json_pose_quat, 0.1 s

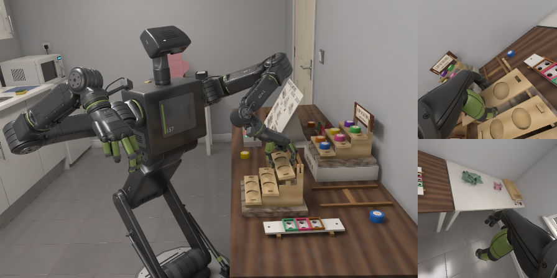R 401 -400 334, 0 0 -100, 100 0 0, 67, tips 15 6 124, 24 88 126, 6 88 126, -10 40 66, -21 39 59. L 464 161 147, 13 12 -98, -71 -69 -17, 49, tips 16 -12 124, 23 -76 126, 6 -76 125, -10 -43 56, -22 -42 51. Base. Camera 1131 -757 671, -71 62 -35, 68 73 -7
{"right": {"position": [0.401, -0.400, 0.334], "rotation": [0.001, -0.708, -0.706, -0.002], "gripper": 0.067, "thumb": [0.015, 0.006, 0.124], "index": [0.024, 0.088, 0.126], "middle": [0.006, 0.088, 0.126], "ring": [-0.010, 0.040, 0.066], "little": [-0.021, 0.039, 0.059]}, "left": {"position": [0.464, 0.161, 0.147], "rotation": [0.080, -0.918, 0.387, -0.035], "gripper": 0.049, "thumb": [0.016, -0.012, 0.124], "index": [0.023, -0.076, 0.126], "middle": [0.006, -0.076, 0.125], "ring": [-0.010, -0.043, 0.056], "little": [-0.022, -0.042, 0.051]}, "base": [0.000, 0.000, 0.000]}

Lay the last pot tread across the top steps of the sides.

{"right": {"position": [0.402, -0.399, 0.334], "gripper": 0.066, "ring": [-0.010, 0.040, 0.065], "little": [-0.022, 0.040, 0.059]}, "left": {"position": [0.465, 0.161, 0.147], "rotation": [0.080, -0.916, 0.392, -0.035], "gripper": 0.034, "thumb": [0.016, -0.033, 0.121], "index": [0.022, -0.065, 0.123], "middle": [0.006, -0.065, 0.123], "little": [-0.021, -0.041, 0.052]}}
